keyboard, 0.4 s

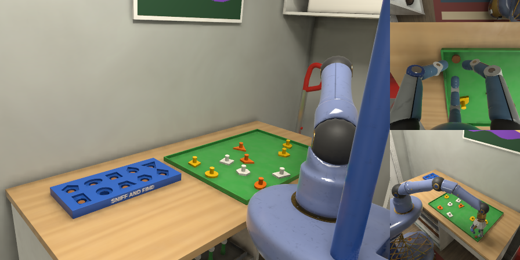R 584 495 1327, 1 100 0, -98 1 -22, 32, tips 0 -24 146, 20 12 146, -21 12 147. Base. Camera 553, 2 32 95, 100 -5 0

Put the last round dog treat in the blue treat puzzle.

> f4 e1 j1 x1
